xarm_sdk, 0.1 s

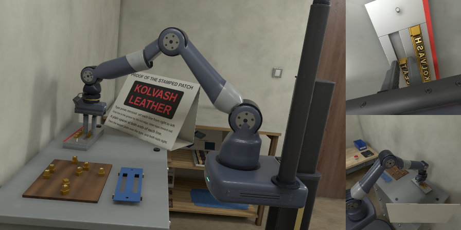R 644 -124 993, 1 0 -100, 100 -9 1, 18. Base. Camera 377 1059 1379, -5 -97 -23, -99 2 11
arm.set_servo_cartesian([643.8, -123.9, 993.2, 179.6, 0.1, 84.9])
arm.set_gripper_position(139)
base.move(0.0, 0.0, 0.0)

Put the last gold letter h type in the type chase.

arm.set_servo_cartesian([640.9, -115.7, 1008.6, 179.6, 0.1, 85.4])
arm.set_gripper_position(162)
base.move(0.0, -0.1, 0.0)
